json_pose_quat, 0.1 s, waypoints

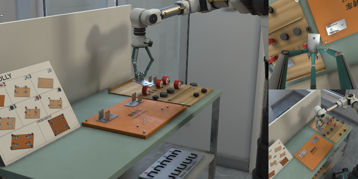R 441 -546 119, -1 -2 -100, 99 -12 -1, 19, tips 0 -23 199, 19 14 200, -1 1 193. Base. Camera 1031 1456 636, -26 -93 -27, -96 27 0
{"arm": {"position": [0.441, -0.546, 0.119], "rotation": [0.003, 0.749, 0.663, -0.009], "gripper": 0.019, "thumb": [0.000, -0.023, 0.199], "index": [0.019, 0.014, 0.200], "middle": [-0.001, 0.001, 0.193]}, "base": [0.000, 0.000, 0.000]}

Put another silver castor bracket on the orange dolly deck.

{"arm": {"position": [0.479, -0.422, 0.119], "rotation": [-0.005, 0.544, 0.839, -0.006], "gripper": 0.005, "thumb": [-0.001, -0.007, 0.194], "index": [0.005, -0.010, 0.191], "middle": [0.000, 0.000, 0.192]}, "base": [0.000, 0.000, 0.001]}
